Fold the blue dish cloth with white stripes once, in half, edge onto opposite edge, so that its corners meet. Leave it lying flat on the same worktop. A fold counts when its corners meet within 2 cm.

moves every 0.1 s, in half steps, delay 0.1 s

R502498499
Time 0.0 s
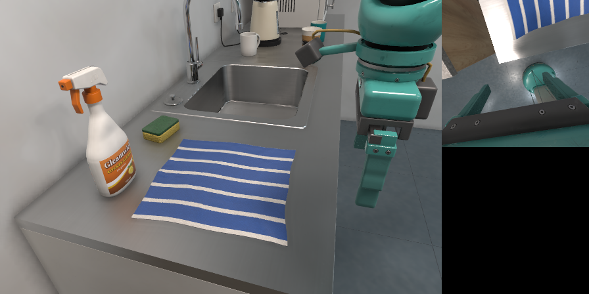C533 R543562329500600500532500595110e585501364

R502504499
R502516499e500518500
R503532501e500534500
R503546501e500548500
R502554499e500554500
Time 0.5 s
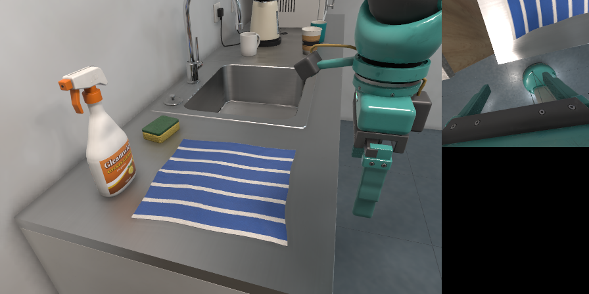C533 R543567329500600500532500595110e585504364

R503556498e500554500
R504550500e500550500
R503544501e501546502
R502540499e500542500
R502532499e499538498
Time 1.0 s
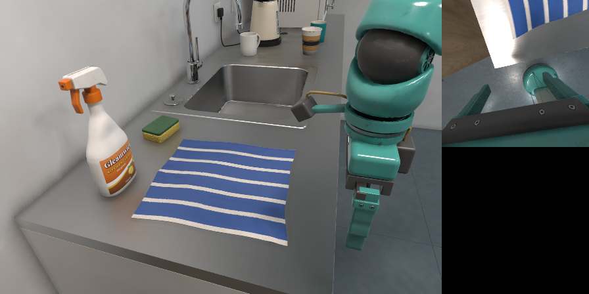C533 R543581329500600500532500595110e585518364

R502518499
hold
R502498499
hold
hold
R487498505502496508460
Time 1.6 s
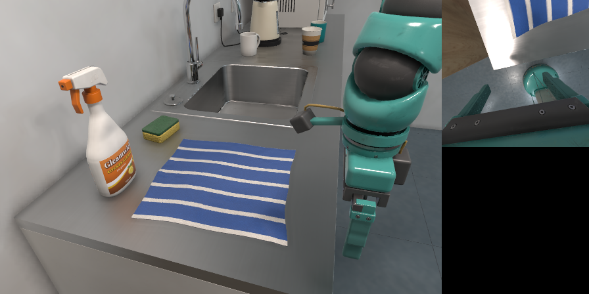C533 R543584329500600500532500595110e585523364

R471498510503494517460
R456500516504490523460e505510504
R444502519505488529500e505530509
R439506522506488531460
R439512522506488531460
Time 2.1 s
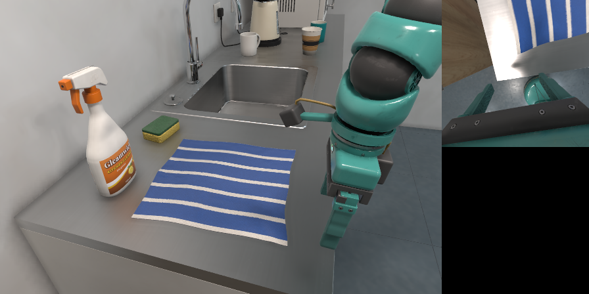C533 R534584332485599503526501597085e586525365

R441522525507488533463
R447528524507486533500
R459530517509484532500
R473528509508484530500
R486516499504486523500
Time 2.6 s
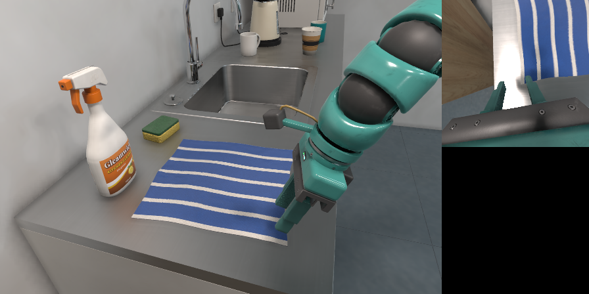C533 R519591338458590506513500599033e590529369

R495506499502490515500
R498504501502494511500
R500506504502494511500
R502500511501498509500e541646444
Re537604449
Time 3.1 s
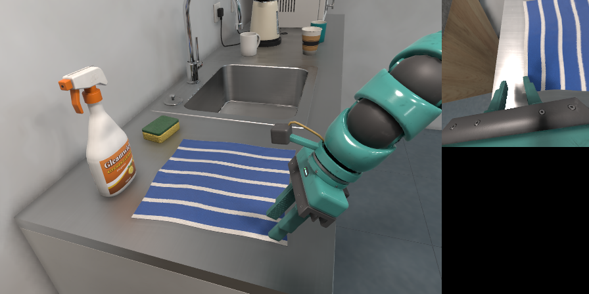C533 R516594336446584503503498600033e593543370

hold
hold
hold
hold
hold
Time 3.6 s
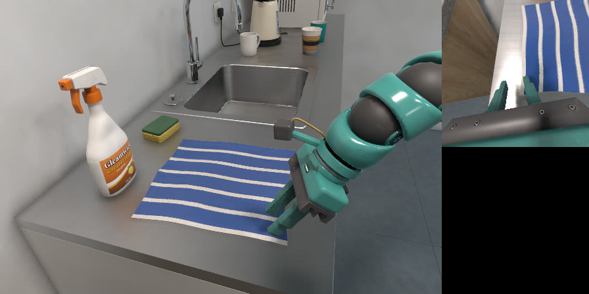C533 R516594339444583504504498600033e598556363

hold
hold
R504500495
hold
hold
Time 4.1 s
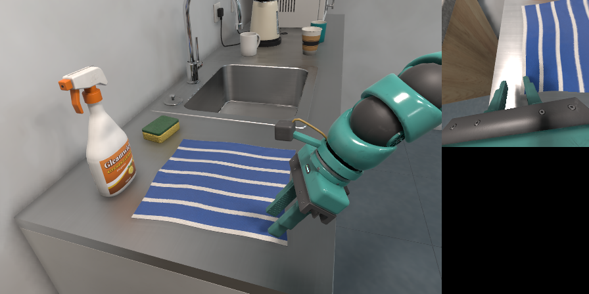C533 R517594338444583504505498600033e598556363

R502498499
hold
R504500500e504508495
R510512506e515530482
R517528509e526546473
R518542511e530552471
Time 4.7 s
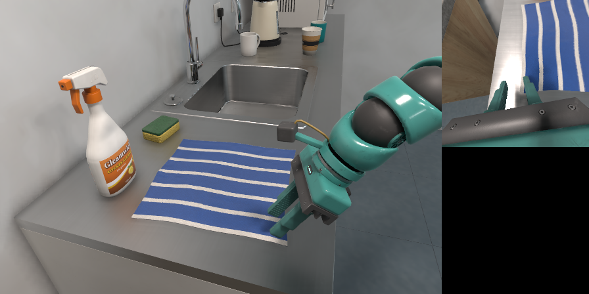C533 R518596339444583504504498600033e600559361

R514546508e526550473
R507544505e518546476
R504536502e513540479
R502526499e507530484
R502518499e504520491
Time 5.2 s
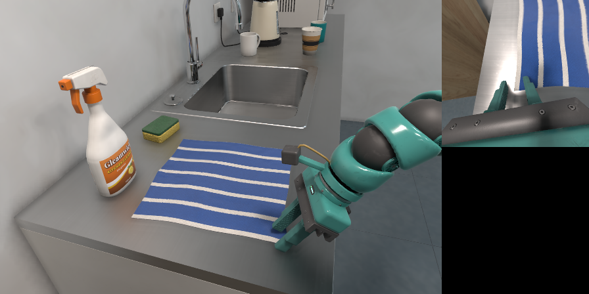C533 R520607341444583504504498600033e606571354

hold
R502506499500498500500
hold
hold
R501504502502500499496
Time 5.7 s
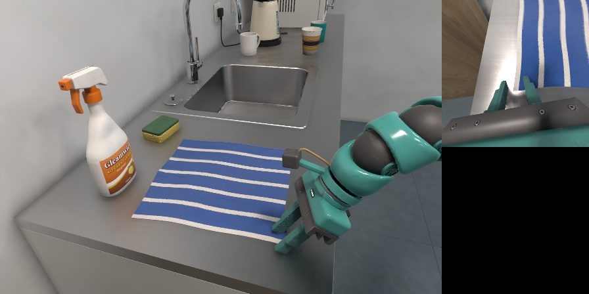C533 R520608341444582504504498600033e606573353

R502502503e498506497
R501502506e497510495
R502502508e500510496
R502502511499500498496
R503502512
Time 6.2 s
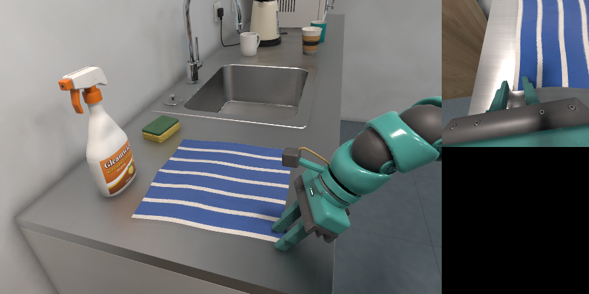C533 R520608342444583504504497600025e606575352

R502502511500502500496
R502502508
R503502505500500500496
R502502503
R501504502499500498496
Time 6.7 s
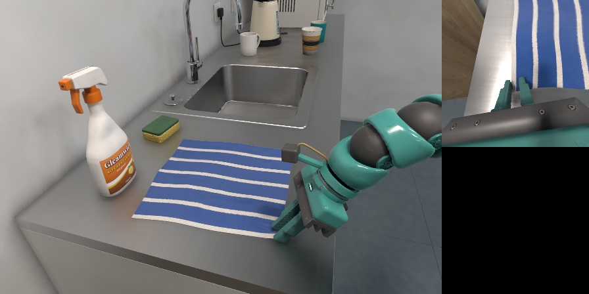C533 R520608344444582504504498600017e607575353

hold
R502502499502500499497
hold
R501504497500500500497
hold
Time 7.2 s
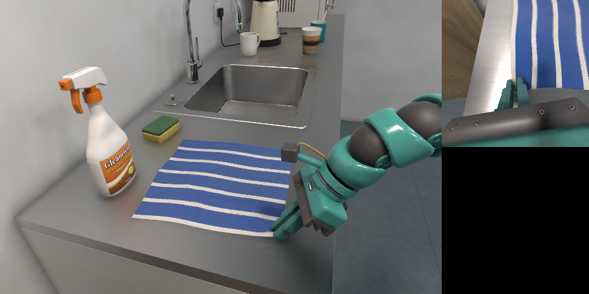C533 R520608345444583505504497600004e606575353

R502504499499500498497
hold
R502504499
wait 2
R505494516499506503506
R507484535499512505500
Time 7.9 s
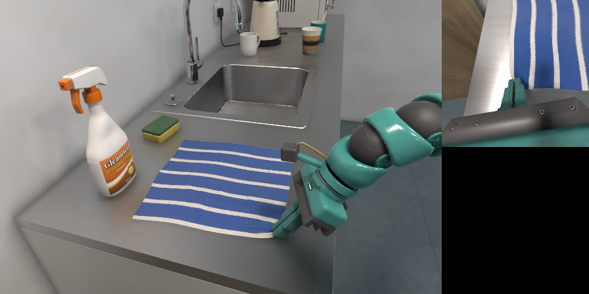C533 R520608345444583504504498600002e606575353

R509470552501514509500
R509458564502516511500
R506450570503516512500
R505442576504514511500
R504442579504512511500
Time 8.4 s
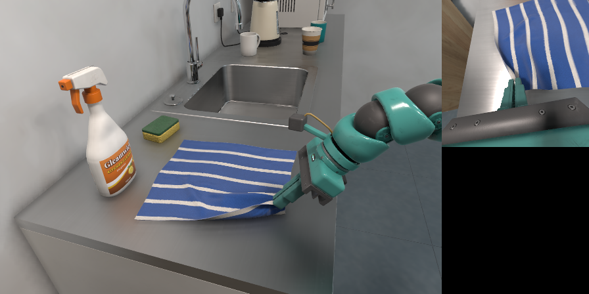C533 R522599359438578511516499599002e610575352

R503444581503514512500
R504452583503514510500
R508462586503514510500
R511482579500512507500
R514498564498512504500
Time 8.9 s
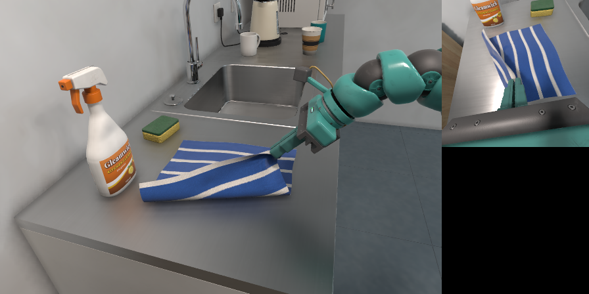C533 R523587381433571520527499596002e609573356

R510500538
hold
hold
hold
hold
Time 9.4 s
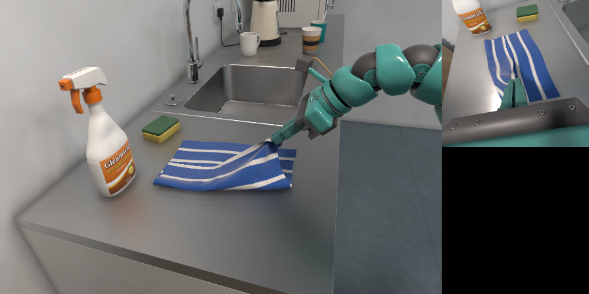C533 R525587390433571523532500595002e609574359

hold
R500498500
hold
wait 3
R510498506494502501500
R520498514488504503500
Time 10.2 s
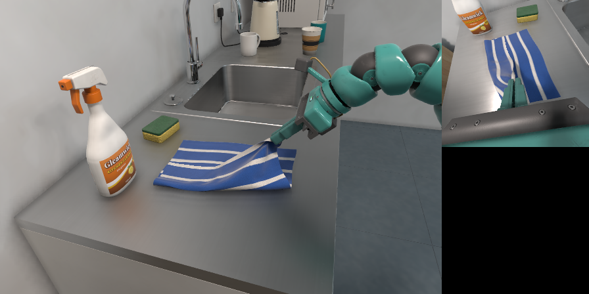C533 R525586390433571523532500595002e609574359

R526500522486504504500
R530502524485504502500
R528506521485506502500
R522506515485506502500
R514502508
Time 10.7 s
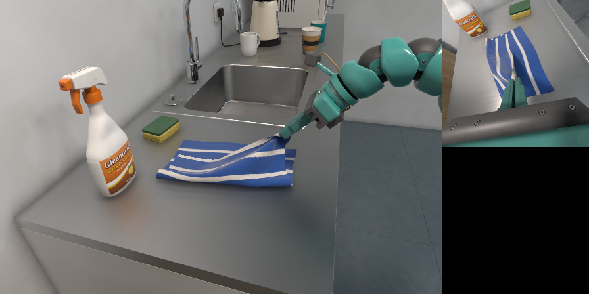C533 R531587395431571516536514592002e612574361

R505500501497500499500e505490501
Re502492499
hold
hold
hold
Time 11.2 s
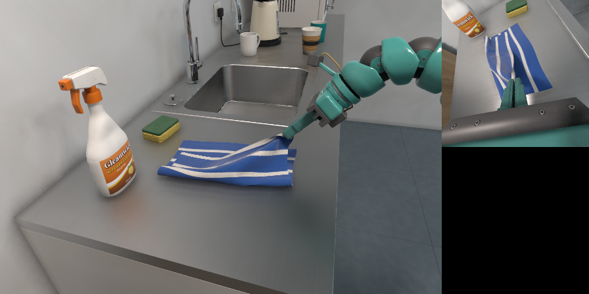C533 R532588397432572514536517591002e613572361

hold
hold
hold
R510510513497502499500
R517524529494502501500
R523542540489502502500
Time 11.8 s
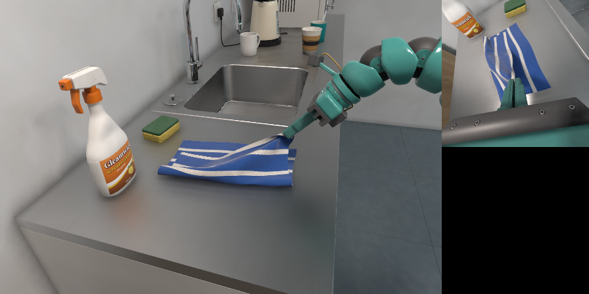C533 R533589399432572513537519591002e613573361

R522552543489504502500
R518550536489504502500e509546532
R513546527489504502500
R507536517489502502500
R505526509492502502500
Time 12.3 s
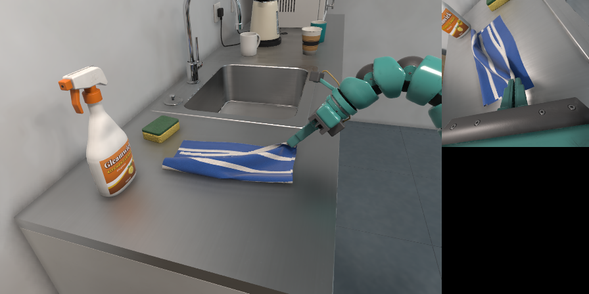C533 R537602408431572508539529587002e616582368

R503514505
hold
R501498497500500500500
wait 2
R502498499
R502498499503500498529
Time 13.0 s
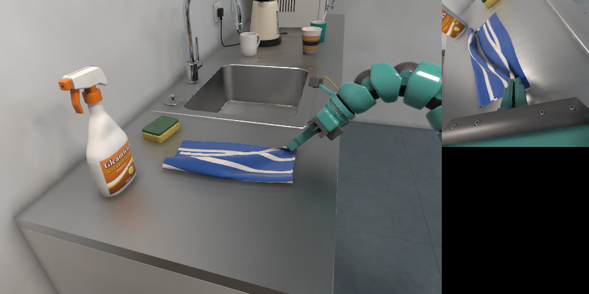C533 R538605409430572506539531586002e617584370

R501496497509500495500
R502496499515500494500
R505498504518500492500
R508500509520500491500
R510500517520500491500e493506495
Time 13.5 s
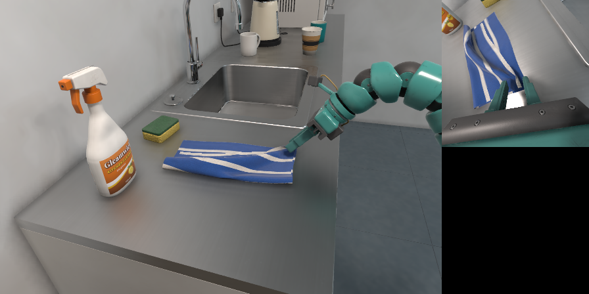C533 R538604410434574514541519589031e616584369

R512498521518500492500
R512492521517500493500
R507484517511498496500
R498472508506492499500
R479460503504486502500
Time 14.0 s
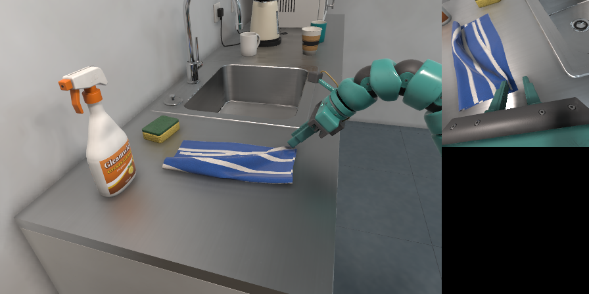C533 R540603415439575524540504591031e614585369

R458452499502482503500
R436454498502480503500
R417458497502480503500
R404466493502478503500e455462563
R398476494501478506500
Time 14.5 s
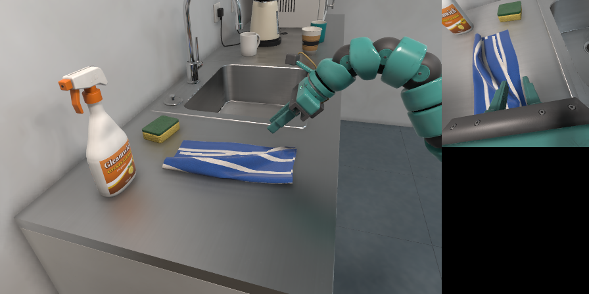C533 R524592415434574515525502597031e604578378

R396482491501478506500
R397490490501478506500e447490595
R398500492501476506500e443494597
R398506492501476506500e438486593
R404510493499480505500e443480577
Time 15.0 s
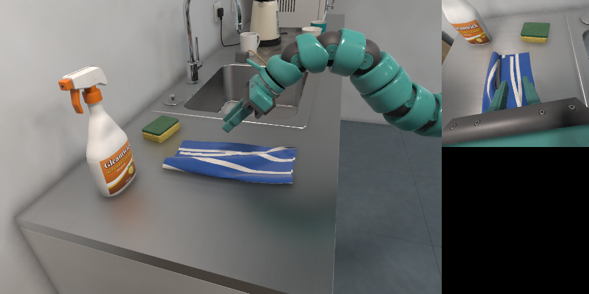C533 R496590413430571504505500600031e590572401

R415514493499484505500e446472559
R423514494499488503500e451462535
R433516495499494503500
R444518495e463454508
R464518498e475466501
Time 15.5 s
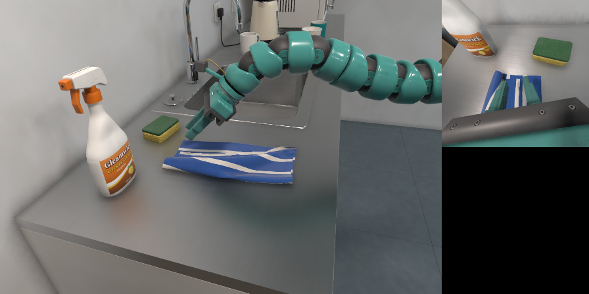C533 R474595414429570496495500600031e576561414

R479512496e483476498
R494508497e494488501
R499502498
hold
hold
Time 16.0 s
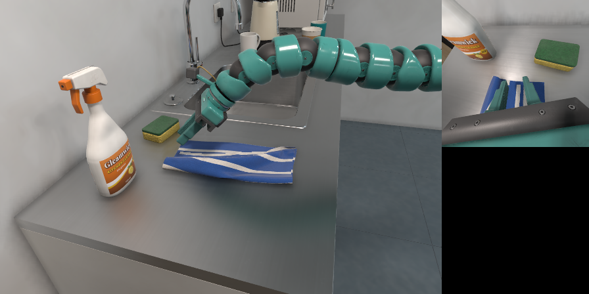C533 R470597413428570496495500600031e572556415

R502512496
R501526495
R501534495
R501528497
R501522497
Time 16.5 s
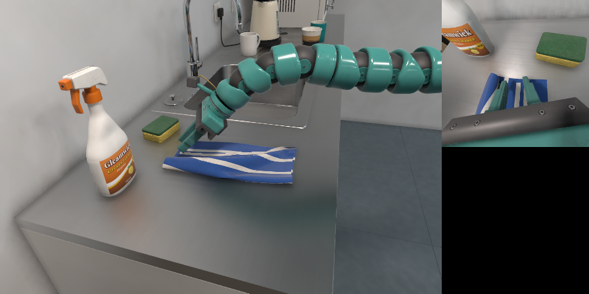C533 R470603413428570496495500600031e572558414

R502516496
hold
hold
R502498499
hold
R501498497500500500496
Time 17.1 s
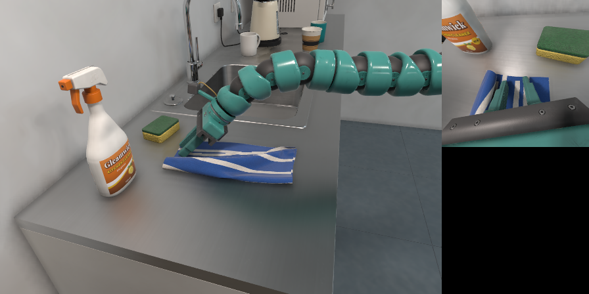C533 R470606413428569496495500600031e572561414

hold
hold
R503498498
R503498498500500500496
hold
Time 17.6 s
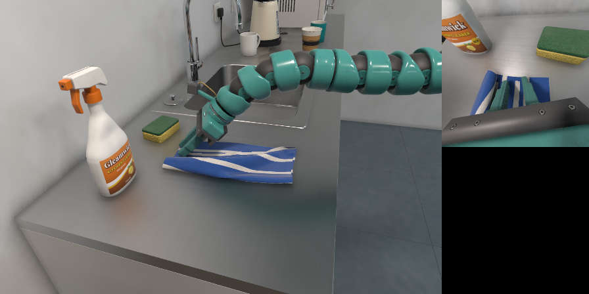C533 R470606413428570496495500600027e572560414

R501498497500500500496
hold
R503498498501500502496
R503498498
R502498499500500500496
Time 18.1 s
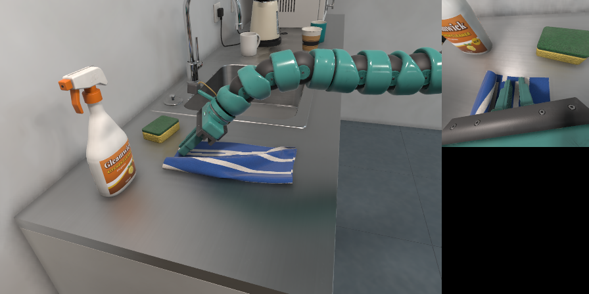C533 R470606413428569496495500600015e573561414

hold
R501498497500500500497
hold
R502498496500500500497
R503498498
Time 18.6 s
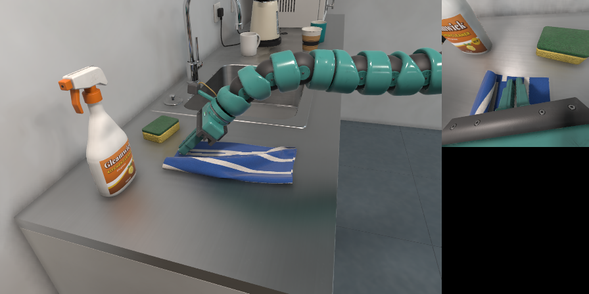C533 R470606413428569496495500600007e572560414

hold
hold
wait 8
R501498497500500500531
hold
hold
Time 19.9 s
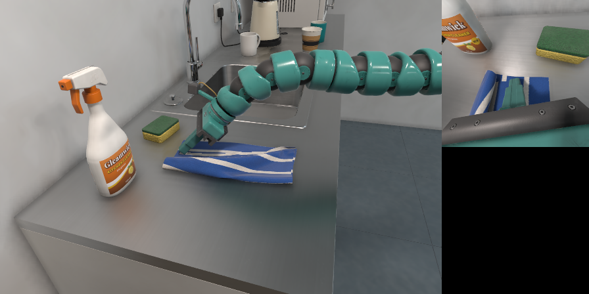C533 R470606413428569496495501600000e572560414

R503498498
hold
hold
R501500497
R501502497
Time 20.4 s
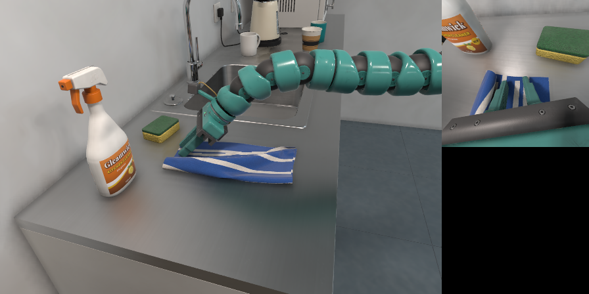C533 R470606413428569496495501600031e572561414

hold
R503500498
hold
hold
hold
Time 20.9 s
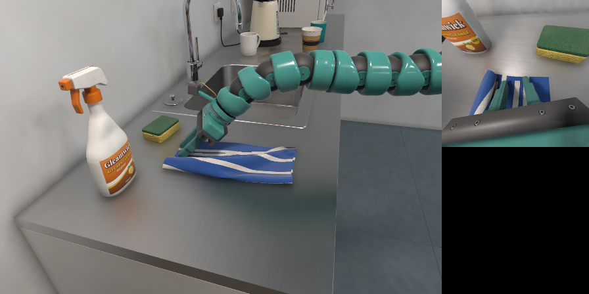C533 R470607413428569496495501600031e572561414

R502498496500500500496
hold
R501498495
R501498495
R502498492503500501496
hold
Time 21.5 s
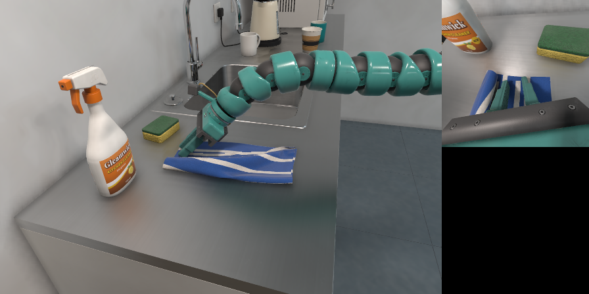C533 R470607412428569496495501600027e572561414

R502498492500500500496
R501498495
R500498493500500500496
R502498492
R502498492500500500496
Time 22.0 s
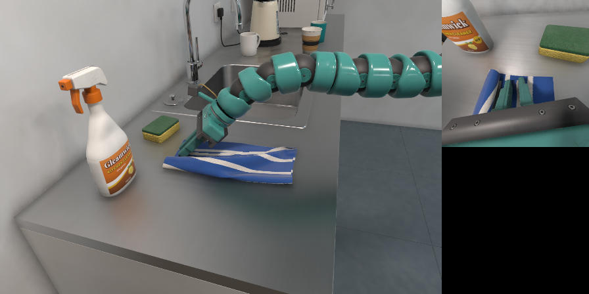C533 R470607411428569496495500600015e573562413

hold
R501498495500500500497
R503498494
R501498495500500500497
hold
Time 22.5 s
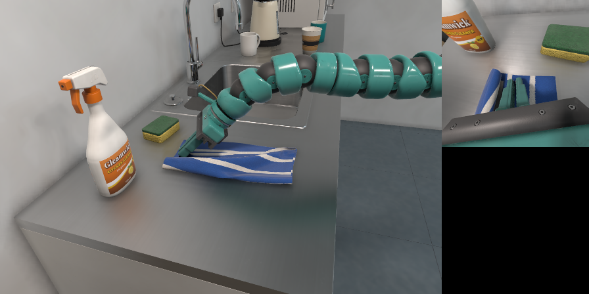C533 R470607410428569496495500600006e573562412

R502498499
hold
R502496499
R502488503498500501506
R502480508496502500500
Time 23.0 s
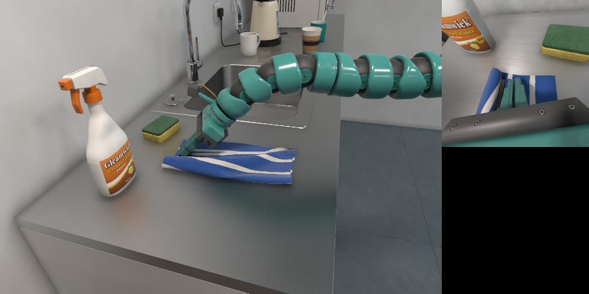C533 R470607410428569496495501600002e573562412

R503476517494506501500
R502478527492506502500
R502486540491506501500
R504494546491506501500
R502502540491508501500
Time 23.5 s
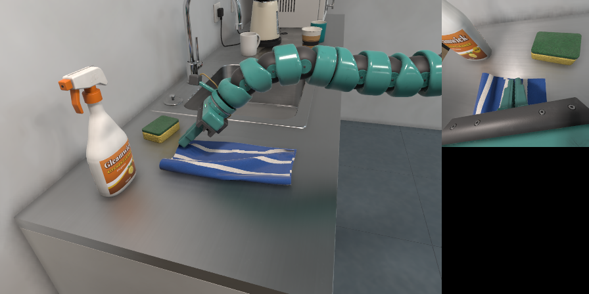C533 R470602416427569495499507600003e573560417

R503510529492508502500
R502512520494506501500
R503512512494504501500
R502508508
R503502501
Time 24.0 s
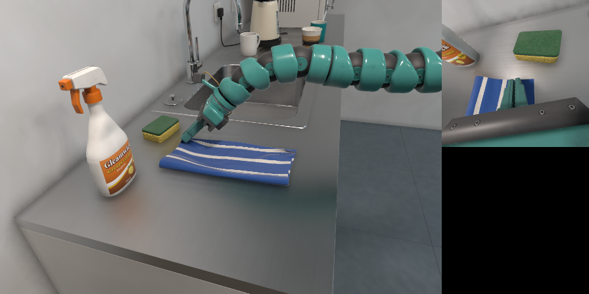C533 R471605424427568494505514599003e574561423

hold
hold
hold
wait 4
R503482489
R503464482
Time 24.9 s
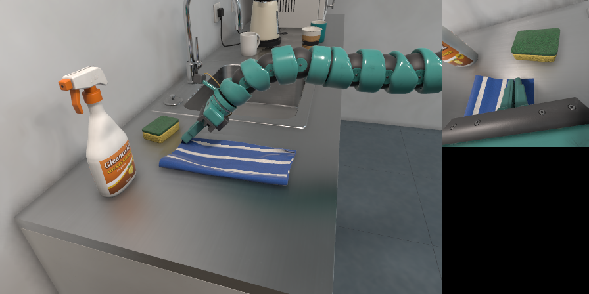C533 R471605425426567494505514599003e574562423

R505454476
R505454476
R507452480
R507456489
R510480510
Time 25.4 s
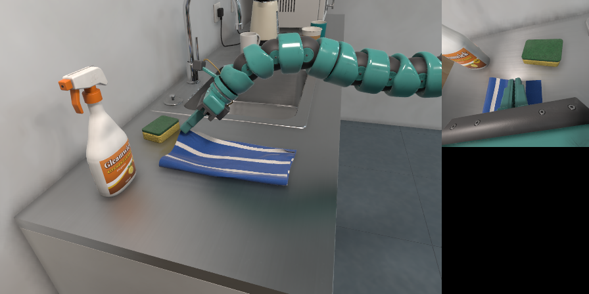C533 R472594420426567494505514599003e574560420

R510506529
R506532534
R499542526
R498542517
R501538513
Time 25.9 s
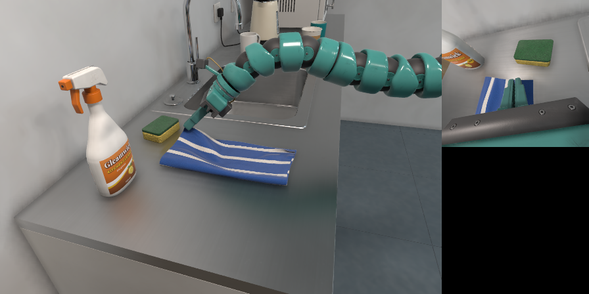C533 R473598426427568494505514599003e575562424

R503532512
R502524508
R502510503
hold
R502496499
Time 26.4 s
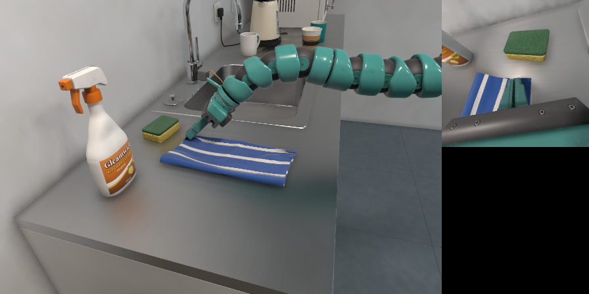C533 R473605429427568494505514599003e576565426

hold
R502496496
R502482487
R501468478
R504456470501500497500
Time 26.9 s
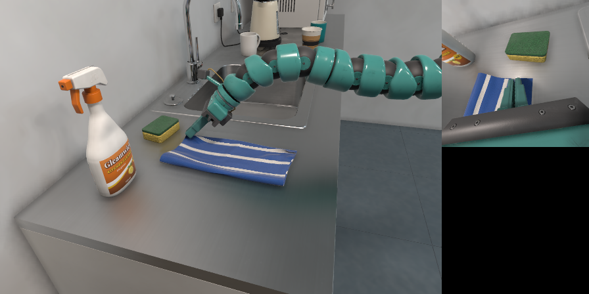C533 R473603428426567494505514599003e576565425

R507448464
R508438454501500497500
R511440447
R511446452
R512452461499498498500
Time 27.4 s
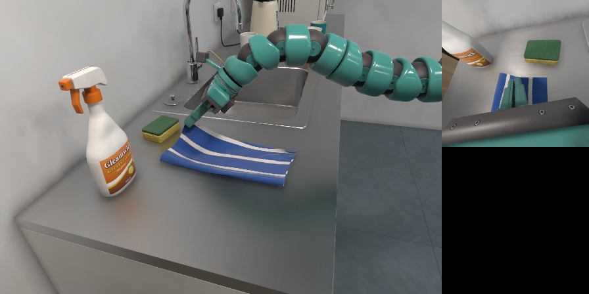C533 R475589418428569494505514599003e575560418

R511460480
R511470496501500497500
R506482503
hold
hold
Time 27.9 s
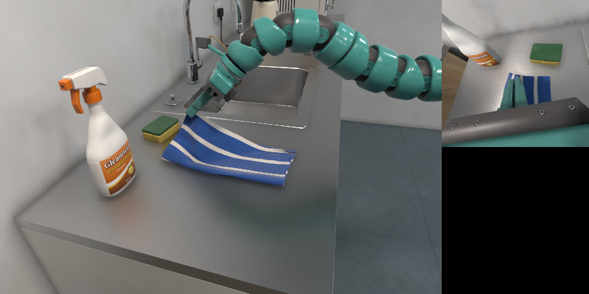C533 R477582415429570494505514599003e575556416

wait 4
R502498499
R503502512
R500510528503502501500
R499522538505504501500
R498530540507504500500
